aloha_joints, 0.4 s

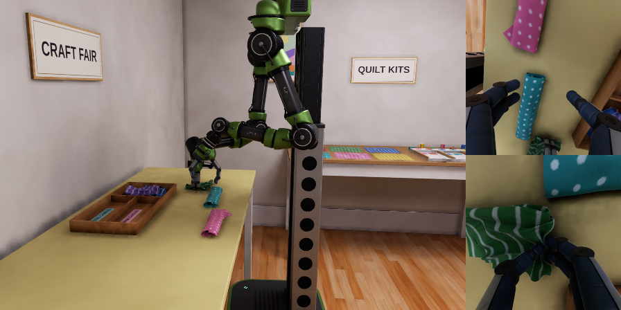R joints -33 0 86 -39 -108 -61, 403 -104 819, 3 -8 -100, 1 100 -8, 0, tips 0 -6 147, 12 10 148, -12 7 148. L joints -18 -31 131 -18 -63 -152, 324 175 927, 0 0 -100, 99 12 0, 73, tips 0 46 146, 12 -44 146, -12 -44 146. Torso joints 730. Base. Camera 128 1750 1326, 5 -98 -18, -100 -5 1
[-0.308, -0.546, 2.278, -0.307, -1.096, -2.659, 0.58, 0.000, 0.046, 0.146, 0.012, -0.044, 0.146, -0.012, -0.044, 0.146, -0.575, 0.000, 1.502, -0.683, -1.893, -1.065, 0.00, 0.000, -0.006, 0.147, 0.012, 0.010, 0.148, -0.012, 0.007, 0.148, 0.730, 0.000, 0.000, 0.000]

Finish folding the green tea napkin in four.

[-0.308, -0.547, 2.278, -0.307, -1.096, -2.658, 0.58, 0.000, 0.046, 0.146, 0.012, -0.045, 0.146, -0.012, -0.045, 0.146, -0.548, -0.033, 1.603, -0.690, -1.900, -1.125, 0.00, 0.000, -0.001, 0.144, 0.012, 0.001, 0.146, -0.012, 0.001, 0.146, 0.730, 0.000, 0.000, 0.000]
